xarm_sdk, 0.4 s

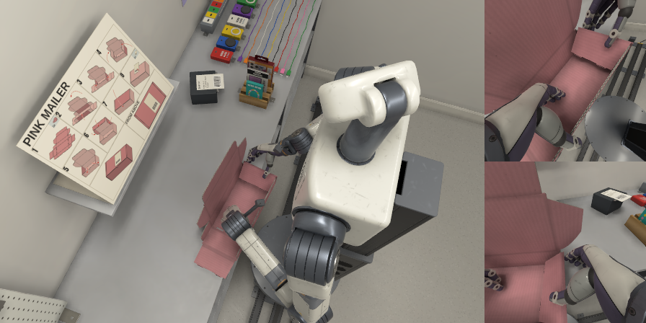R 281 -151 825, 15 58 -80, 87 -46 -17, 77, tips 18 5 125, 21 96 126, 4 98 125, -12 96 121, -28 97 106. L 260 57 799, -40 -2 -91, -77 55 33, 93, tips 16 6 124, 21 -102 125, 4 -103 125, -13 -105 122, -27 -101 104. Base. Camera 164 411 2122, 13 -40 -91, -94 -33 1
right.set_servo_cartesian([280.6, -150.9, 825.3, -167.7, -35.2, 55.3])
right.set_gripper_position(680)
right.move_thumb(18.3, 5.0, 125.5)
right.move_index(20.5, 95.6, 126.5)
right.move_middle(4.1, 98.0, 125.2)
right.move_ring(-12.0, 96.4, 121.3)
right.move_little(-27.5, 96.5, 106.3)
left.set_servo_cartesian([260.4, 57.4, 799.2, 160.2, -13.7, -120.6])
left.set_gripper_position(826)
left.move_thumb(15.8, 5.7, 123.5)
left.move_index(20.9, -102.4, 125.2)
left.move_middle(4.2, -102.9, 124.7)
left.move_ring(-12.8, -104.8, 121.6)
left.move_little(-27.3, -100.8, 104.2)
base.move(0.0, 0.0, 0.0)

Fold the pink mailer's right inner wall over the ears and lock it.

right.set_servo_cartesian([281.8, -141.7, 819.3, -181.2, -20.8, 60.5])
right.set_gripper_position(505)
right.move_thumb(15.6, 17.9, 125.4)
right.move_index(20.5, 86.5, 126.2)
right.move_middle(4.1, 90.7, 125.2)
right.move_ring(-13.0, 95.0, 121.3)
right.move_little(-27.7, 95.8, 106.2)
left.set_servo_cartesian([258.6, 60.2, 792.2, 158.1, -14.1, -119.8])
left.set_gripper_position(719)
left.move_thumb(14.6, 4.1, 123.6)
left.move_index(21.0, -102.5, 125.2)
left.move_middle(4.1, -102.6, 124.7)
left.move_ring(-15.9, -102.5, 122.6)
left.move_little(-27.5, -102.2, 103.4)
